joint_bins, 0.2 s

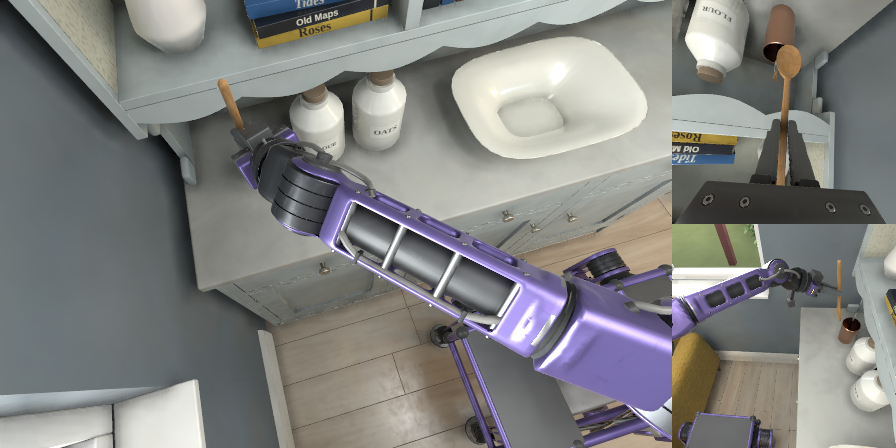R joints 6 58 -56 54 7 33 44, 655 -504 298, 28 -82 -49, 94 34 -2, 10. Torso joints 96. Camera 592 -130 743, -6 -38 -92, -96 27 -5

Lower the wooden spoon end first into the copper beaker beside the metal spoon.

138 130 133 119 130 129 123 0 128
